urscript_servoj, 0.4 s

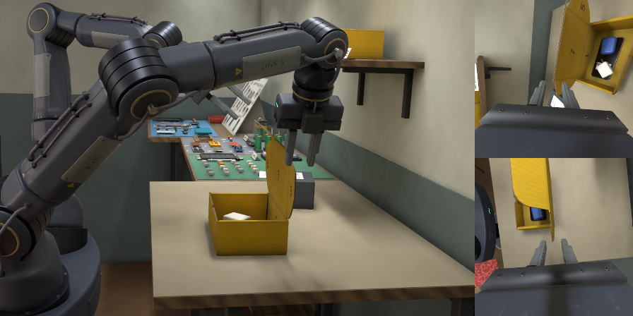R joints 11 39 42 55 -23 94 -66, 554 -143 209, -1 37 -93, 100 -3 -2, 30. L joints 15 -2 45 107 -43 40 -44, 479 111 273, 76 -15 -63, -64 -6 -76, 32. Torso joints 390. Base. Camera 287 -1143 404, 15 97 -19, 99 -14 3
servoj([0.1878, 0.6738, 0.7303, 0.9548, -0.3990, 1.6417, -1.1466]) # right
rq_move(185) # right
servoj([0.2546, -0.0419, 0.7866, 1.8657, -0.7434, 0.6912, -0.7660]) # left
rq_move(180) # left
set_torso([0.390])
set_base([0.000, 0.000, 0.0000])

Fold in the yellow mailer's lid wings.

servoj([0.2938, 0.0983, 0.7048, 1.5701, -0.3751, 1.0264, -1.1738]) # left
rq_move(187) # left
